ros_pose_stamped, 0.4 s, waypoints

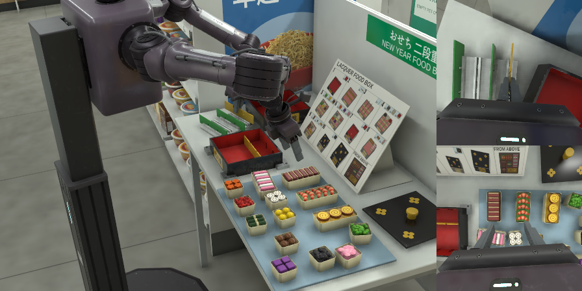R 430 -286 175, 32 -3 -95, -8 -100 0, 63. L 557 253 54, -4 30 -95, 99 12 0, 2. Base. Camera -360 -1399 980, 39 78 -50, 88 -48 -6
right_pose: {position: {x: 0.4295, y: -0.2858, z: 0.1745}, orientation: {x: 0.986, y: -0.039, z: 0.163, w: 0.007}}
right_gripper: {position: 0.0630}
left_pose: {position: {x: 0.5565, y: 0.2526, z: 0.0538}, orientation: {x: -0.656, y: -0.739, z: -0.100, w: 0.114}}
left_gripper: {position: 0.0021}
base: {forward: 0.0000, left: 0.0000, turn_left: 0.000}

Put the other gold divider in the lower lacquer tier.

right_pose: {position: {x: 0.4290, y: -0.2861, z: 0.1745}, orientation: {x: 0.986, y: -0.036, z: 0.161, w: 0.005}}
left_pose: {position: {x: 0.5313, y: 0.2142, z: 0.1087}, orientation: {x: -0.656, y: -0.740, z: -0.100, w: 0.110}}
left_gripper: {position: 0.0001}
base: {forward: -0.0001, left: -0.0002, turn_left: 0.000}
